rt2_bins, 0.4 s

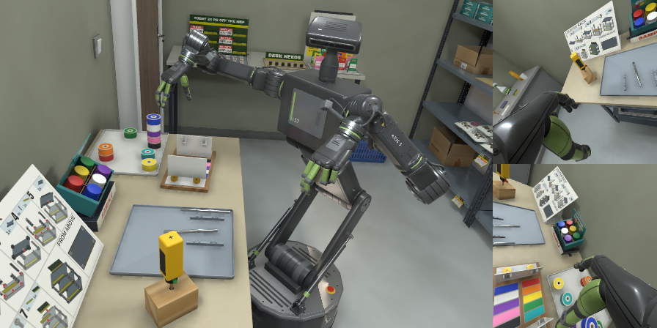R 449 -325 1121, -1 1 -100, 100 1 -1, 96, tips 15 -12 123, 24 104 125, 6 106 125, -10 40 66, -22 40 59. L 449 332 1123, 1 -1 -100, -100 0 -1, 74, tips 15 -2 124, 24 -91 125, 7 -91 125, -10 -40 66, -21 -39 59. Base. Camera 1183 800 1652, -61 -61 -50, -74 67 9

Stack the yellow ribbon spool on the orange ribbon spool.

0 128 128 128 128 128 128 0 128 128 128 128 128 128 128 128 128 128 128 128 128 128 128 128 128 128 128 128 128 59 128 128 128 128 128 128 128 128 128 128 128 128 128 128 128 128 128 133
